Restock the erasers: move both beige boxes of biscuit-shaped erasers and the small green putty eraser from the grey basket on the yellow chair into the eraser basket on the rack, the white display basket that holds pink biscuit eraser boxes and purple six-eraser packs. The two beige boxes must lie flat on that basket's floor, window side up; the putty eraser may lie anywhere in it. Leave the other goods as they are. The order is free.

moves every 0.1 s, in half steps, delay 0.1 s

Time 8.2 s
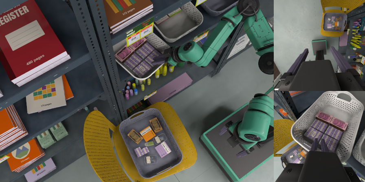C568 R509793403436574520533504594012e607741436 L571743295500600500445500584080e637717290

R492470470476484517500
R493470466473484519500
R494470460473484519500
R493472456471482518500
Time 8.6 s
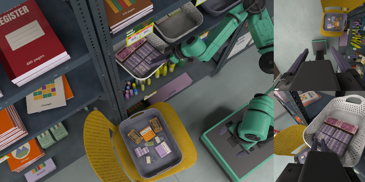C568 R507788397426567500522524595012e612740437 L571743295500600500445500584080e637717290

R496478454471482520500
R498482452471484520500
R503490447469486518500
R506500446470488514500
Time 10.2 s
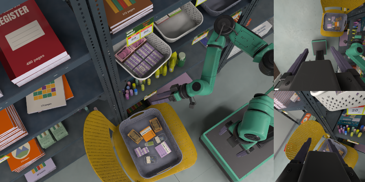C568 R511819363422563503545552573057e590762427 L571743295500600500445500584080e637717290

R514548481517528477500e437510425
R516546481517528477504e444510420
R516542481519528480500
R520544482519528480500
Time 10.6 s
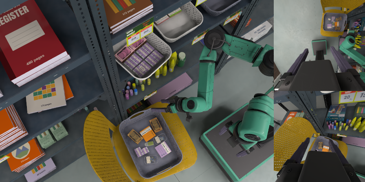C568 R514830359436572527567534566069e577765412 L571743295500600500445500584080e637717290

R520540482518528481500
R520538482520526482500
R521538480520526482500
R523536480520526482500
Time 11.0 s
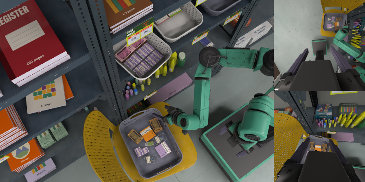C568 R517839355454574549583515554069e570769394 L571743295500600500445500584080e637717290

R522530484518522485500
R519522488513516488500
R512510492507510495500
hold
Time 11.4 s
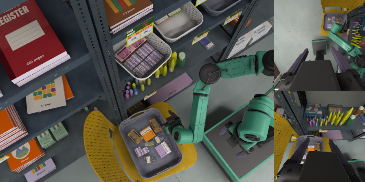C568 R521845352470571564591500542069e570775377 L571743294500600500445500584080e637717290

R502498500500500500500
hold
hold
hold
R502502500 L504504499e498508498
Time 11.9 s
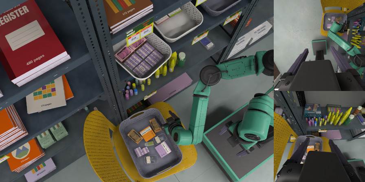C568 R521846352471571564591500541069e570775375 L571743295500600500445500584080e637717290

R502510500e498508498 L506512499e498514498
R504520501e498518498 L506522499e500524502
R502528498e500530498 L504530499e499534504
R502536500e501540496 L504540499e498540498
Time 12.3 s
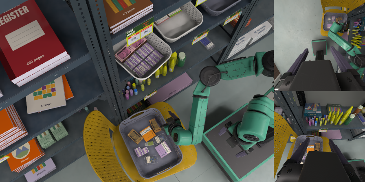C568 R521848352471571564591500541069e570777375 L571746295500600500445500584080e638720290

R502544498e501546496 L504548499e503542488
R504550499e501548494 L506550499e503540484
R502544498e501544496 L506544499e502540492
R502538500e500540498 L506540499e498542500
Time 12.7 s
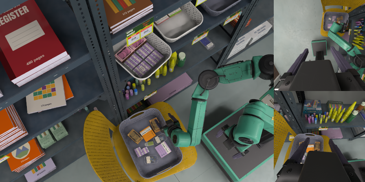C568 R521858352471571564591500541069e571786375 L571756295501600500445500584080e638728287

R502536500e500540498 L504538499e497544503
R502538500e500542498 L504540501e498544502
R502536500e500540498 L504538499e498544502
R502538498e500542498 L504540499e498542500
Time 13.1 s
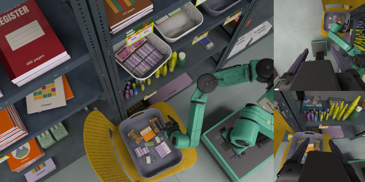C568 R521867352471571564591500541069e571795375 L571765295500600500445500584080e638736287

R504538499e500540498 L504540499e500542500
R504536501e500540498 L504538499e500542502
R502534500e500538498 L506536499e497542503
R502536500e500540498 L506538501e497544503
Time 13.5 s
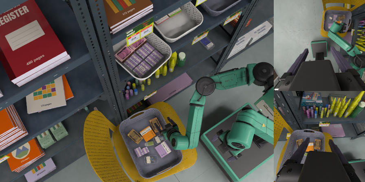C568 R521875352471571564591500541069e571804375 L571773295500600500445500584080e638745287

R502540498e501542496 L504542499e498544502
R502540500e500542498 L504540499e497544503
R502540500e500544498 L504540499e498544502
R502536500e500542498 L504540501e497544503
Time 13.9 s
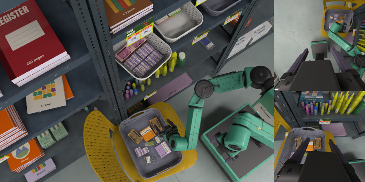C568 R521884352471571564591500541069e571812375 L571782295500600500445500584080e638753287

R502538500e500542498 L504540499e498544502
R502538500e500542498 L504540499e498544500
R502540498e500542498 L504540499e498544500
R502538498e500542498 L504540499e497544503
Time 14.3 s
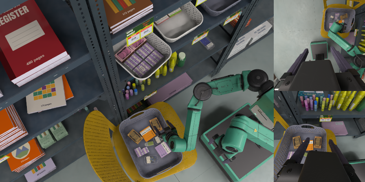C568 R521893352471571564591500541069e571821375 L571791295500600500445500584080e638762287

R502540500e500544498 L504542499e498544502
R502538500e500542498 L504540501e498544502
R502538500e500540498 L504540501e498544502
R502538498e500542498 L504540499e498544502
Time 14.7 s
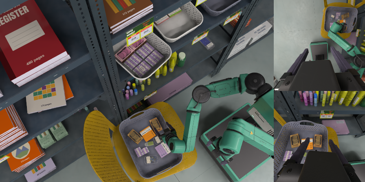C568 R521902352471571564591500541069e571830375 L571800295500600500445500584080e638771287

R502536500e500542498 L504538499e497544505
R502530500e500538502 L504530499e495546515
R502520500e498528502 L504522501e492540519
R502510500e500516500 L504512501e494524511
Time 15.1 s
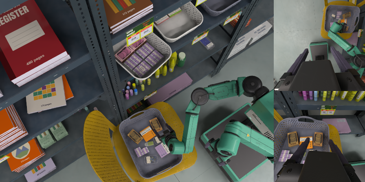C568 R521910352471571564591500542069e570839375 L571808295500600500445500584080e638780288

R502502500 Le497508503
hold
hold
hold
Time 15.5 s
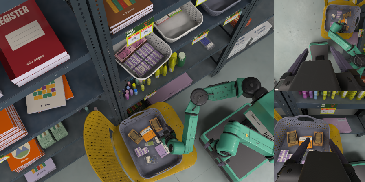C568 R521911352471571564591500541069e570841375 L571809295500600500445500584080e638783290

R495520505500500500489
R489544512
R488560518
R488566518
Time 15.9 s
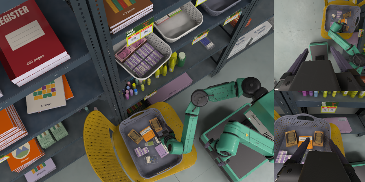C568 R520916354471571565591499541059e571843374 L571809295500600500445500584080e638783290

R491566521
R498562520
R499548514
R501532506
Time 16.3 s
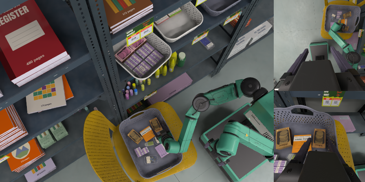C568 R518930358472571565591499541058e575850370 L571809295500600500445500584080e638783290

R502520500
R504516501
R502508500
hold
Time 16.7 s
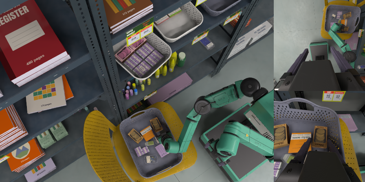C568 R518936358471571565591499541057e577854367 L571809295500600500445500584080e638783290

R502502500
R502500500500500502487
hold
hold
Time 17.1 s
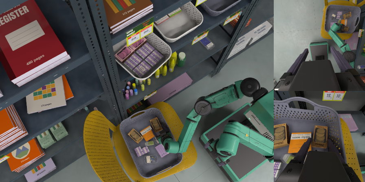C568 R517936358471570565591500541058e577854367 L571809295500600500445500584080e638783290

hold
hold
R502498500500500500491
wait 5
R502498502
hold
hold
R502498500
R502496500
R502488500
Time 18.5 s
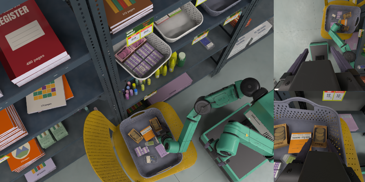C568 R517936359470570565591500541051e577854367 L571809295500600500445500584080e638783290

R502476500e488482510
R500462500502498500500 L504500499
R497452495503496503500
R488436489510490508500
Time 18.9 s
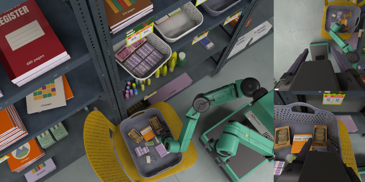C568 R517931358469570564590500543051e575851370 L571810295501600500445500584080e638783290

R477422483518482512500
R474412480521476515500
R472408480521474517500e487466503
R471404483519472516500e485460511
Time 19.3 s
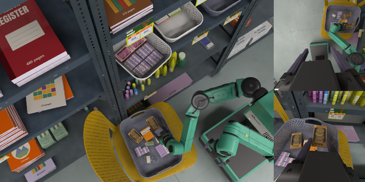C568 R512914354454559566583503555051e572845372 L571810295501600500445500584080e638783290

R471400483518470512500e489458524
R472396488514468509500e487454532
R473394490510468508500e489450541
R479392493509470506500e495450550
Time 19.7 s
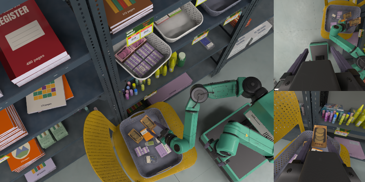C568 R506893351434547559568503573051e569836378 L571810295501600500445500584080e638783290

R485390495508472502500e500450549
R490390498506474501500e503452554
R494390501504476501500e509456551
R499392504502480498500
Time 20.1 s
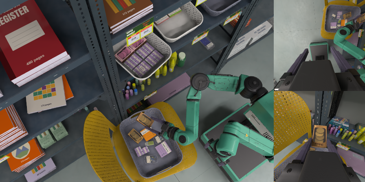C568 R503870350423544545551500586051e569824390 L571810295501600500445500584080e638783290

R503392505499482496500
R507394508497484495500
R508394510497488495500
R509396514497492493500e515468524
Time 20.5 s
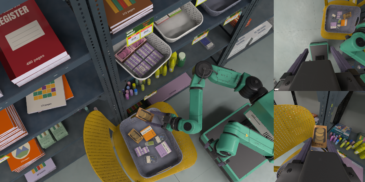C568 R503848352419547534538500592051e572817401 L571810295501600500445500584080e638783289

R510400519496496491500e516466522
R512414519495498493500
R510434519497500495500
R506462511
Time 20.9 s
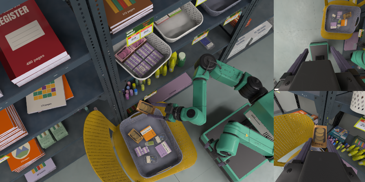C568 R505828355420553529535500594051e575811407 L571810295501600500445500584080e637783290

hold
hold
hold
hold
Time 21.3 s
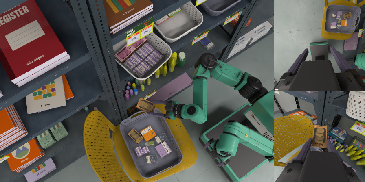C568 R505826356421553530535500594051e576810407 L571810295501600500445500584080e637783290

R502492500e498492498 L504492501e500494500
R502480500e498480498 L504482499e498484500
R504468501500500500500e498468498 L504470499e498472500
R504458499e498460498 L504458499e497464503
R502448498e499454496 L504448501e495460515
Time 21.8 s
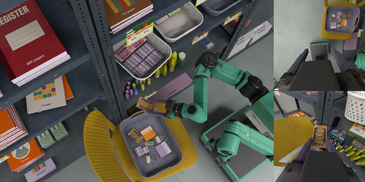C568 R505822357421553530535500594051e576807407 L571806295501600500445500584080e638780290

R502442498e499452496 L504444501e495458521
R502444500e499452496 L504448499e499456514
R504448501e498454498 L504450499e499456506
R504452499e498454498 L502454498e498458500
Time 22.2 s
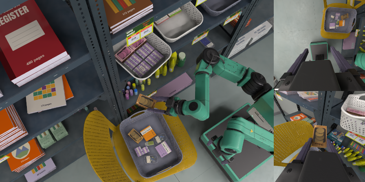C568 R505811356421554530535500594051e576796407 L571795295500600500445500584080e637770293

R502452498e498454498 L502452498e498458502
R502452498e498454498 L504454499e498456500
R504452501e498454498 L504452499e500456500
R504452501e500454498 L504452499e500456500
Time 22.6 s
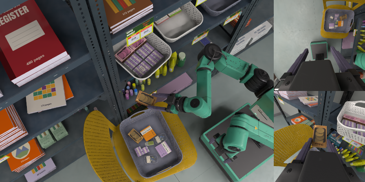C568 R505801356421554530535500594051e576787407 L571785295500600500445500584080e637760293

R502452500e498452498 L504454499e498458500
R502452498e498452498 L504454499e498458500
R502452498e498454498 L504454499e498458500
R504454499e498456498 L504456501e499458496
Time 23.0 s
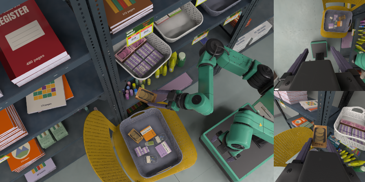C568 R505791357421554530535500594051e576776407 L571775295500600500445500584080e637750293

R504462501e500456500 L504462501e500458482
R504472501e500466500 L504474499e502466480
R502484498 L505488497e500484490
hold
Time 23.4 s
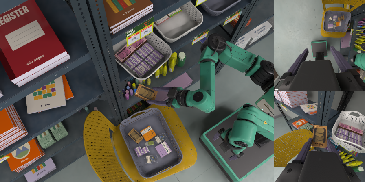C568 R505783357421553530536500593051e576768407 L571767295500600500445500584080e637741290

hold
hold
hold
R493496525500504500500
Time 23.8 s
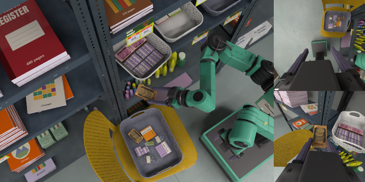C568 R505783356421554530535500594051e576767407 L571767295501600500445500584080e638740290

R478496555500508498500
R466496581498512498500
R459494593498514498500
R462494592498514498500
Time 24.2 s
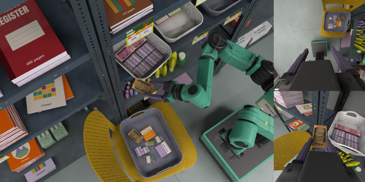C568 R500783366424555534540500592051e577769411 L571767295500600500445500584080e638740290

R465494585500512500500
R467494577500510500500
R467496577500510500500e510498512
R466498583498512500500e508498510
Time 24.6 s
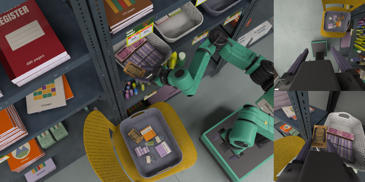C568 R491782385428557540548500588051e580772415 L571767295500600500445500584080e638740289

R462498588498512500500
R459502593500512500500
R458504597500512500500
R461510596500510500500
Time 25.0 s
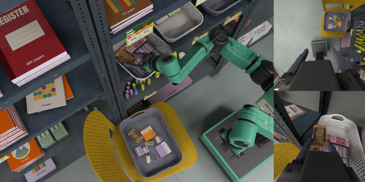C568 R482783404433558545556500583051e580772417 L571767295500600500445500584080e638740290

R462520590500510502500
R465536586500510502500
R468550579498510500500
R478552563
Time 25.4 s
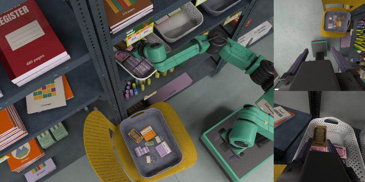C568 R472789424437559550563501578051e579773415 L571767295500600500445500584080e638740290

R487548542500504500500
R492538527
R497530516500502500500e492502490
R500522508e497500495
